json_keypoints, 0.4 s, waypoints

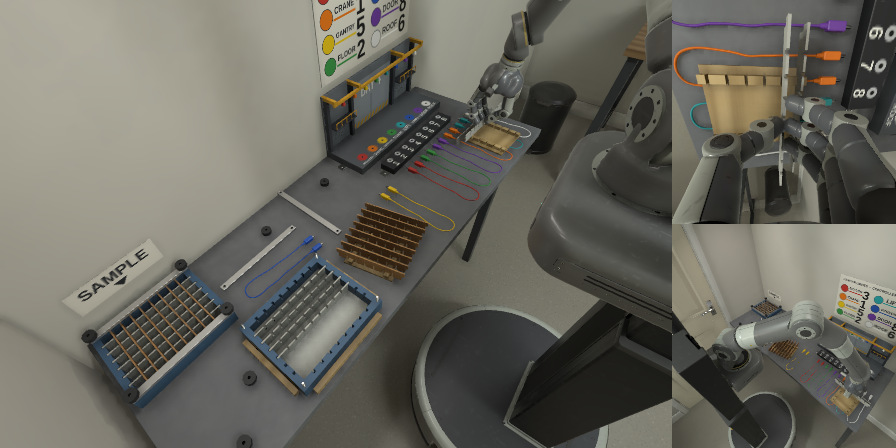R 432 -481 866, 15 -2 -99, 98 -10 15, 0, tips 0 -12 175, 30 9 178, 0 10 178, -30 10 178. Base. Camera 165 565 1556, 43 -47 -77, -79 -61 -7
{"arm": {"points": [414.2, -478.3, 984.6, 422.4, -479.5, 864.5, 442.0, -481.6, 867.5], "thumb": [0.0, -11.6, 175.0], "index": [30.3, 9.3, 177.6], "middle": [0.0, 9.6, 177.5], "ring": [-30.3, 9.6, 178.0]}, "base": [0.0, 0.0, 0.000]}

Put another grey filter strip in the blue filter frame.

{"arm": {"points": [414.1, -476.9, 1016.0, 422.2, -477.9, 895.9, 441.8, -479.9, 898.9], "thumb": [0.0, 1.2, 169.3], "index": [30.3, 2.4, 174.4], "middle": [0.0, 3.7, 175.0], "ring": [-30.3, 2.6, 174.7]}}
